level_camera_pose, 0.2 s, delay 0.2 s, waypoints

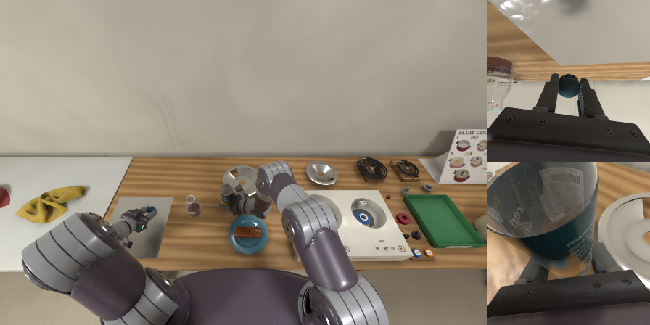R -82 837 487, -70 54 47, 56 0 83, 61. L -424 820 423, 22 61 77, -93 -12 36, 33. Base. Head 0 49. Camera 893, 0 75 66, 100 0 0
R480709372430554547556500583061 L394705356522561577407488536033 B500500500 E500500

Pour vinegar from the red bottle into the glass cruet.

R480710372430554548556500583055 L394705356521561577407488534027 E497500
